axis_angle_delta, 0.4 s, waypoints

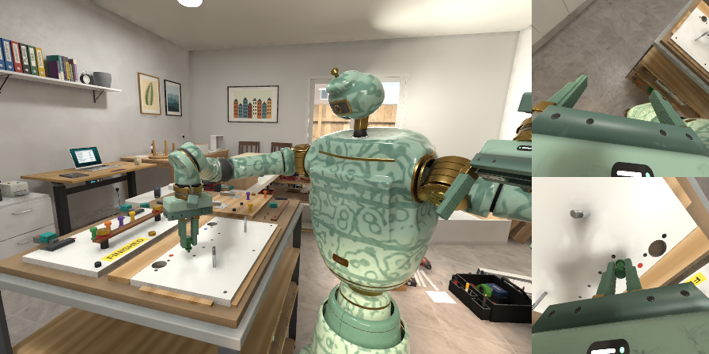R 584 -158 78, 2 -3 -100, 100 0 2, 17. L 369 372 254, 54 -22 -81, -38 -92 -1, 110. Base. Camera 798 458 376, -58 -79 -20, -81 59 2

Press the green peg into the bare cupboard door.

right position: -0.5 0.4 -0.3; gripper: 0.0
left position: 0.0 0.0 0.0
base: 0.0 0.0 0.0
